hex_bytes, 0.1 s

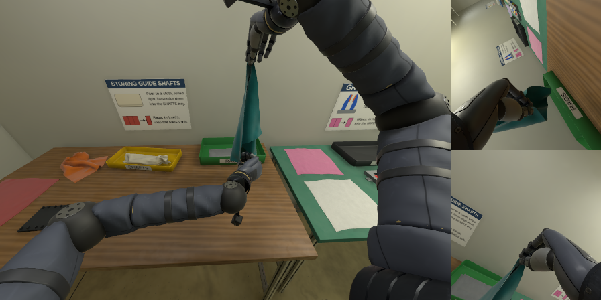R 71 23 496, -11 82 57, -3 -57 82, 0, tips 14 40 126, 20 49 125, 4 49 126, -12 47 122, -28 49 109. L 64 360 440, -27 26 93, -96 0 -28, 0, tips 16 -39 126, 21 -52 126, 4 -51 127, -13 -47 122, -28 -49 110. Base. Head -22 34. Camera 1384, 0 56 83, 100 0 0

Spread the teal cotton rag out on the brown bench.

7FD82480180A80A7C3FFC8008008008008008008008008008008008008008008007DE80B7C67FF8247EDFFF800800800800800800800800800800800800800800800800800800800800
